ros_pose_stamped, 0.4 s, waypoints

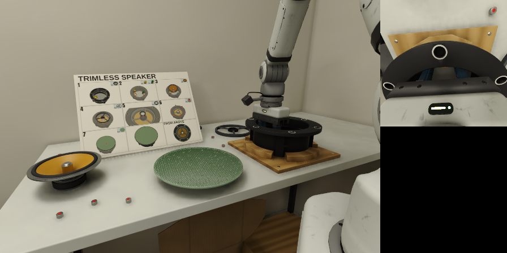R 293 -433 38, 0 0 -100, 81 -58 -1, 48. Camera 174 239 276, 51 -82 -27, -85 -52 -2
pose: {position: {x: 0.2935, y: -0.4333, z: 0.0381}, orientation: {x: -0.889, y: -0.457, z: 0.001, w: 0.003}}
gripper: {position: 0.0482}

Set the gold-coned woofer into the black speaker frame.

pose: {position: {x: 0.2935, y: -0.4333, z: 0.0473}, orientation: {x: -0.889, y: -0.457, z: 0.000, w: 0.004}}
gripper: {position: 0.0501}
